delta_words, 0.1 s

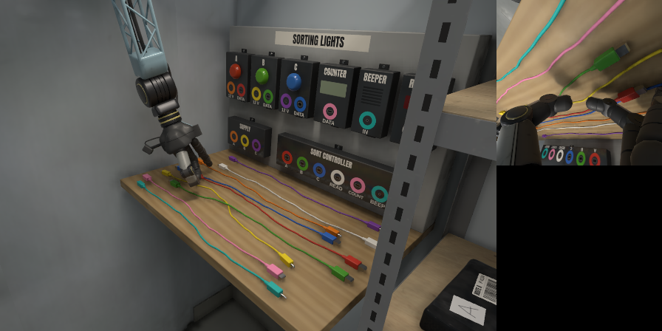R -133 417 829, 38 91 -13, -4 16 99, 22, tips 0 -24 158, 30 127 155, 0 21 160, -30 125 156. Camera 447, 1 40 92, 100 -3 0

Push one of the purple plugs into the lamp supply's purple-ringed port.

R right 1 up 18 away 1 tipnear 1 close 1t500500500i500496503m500500500r500500500
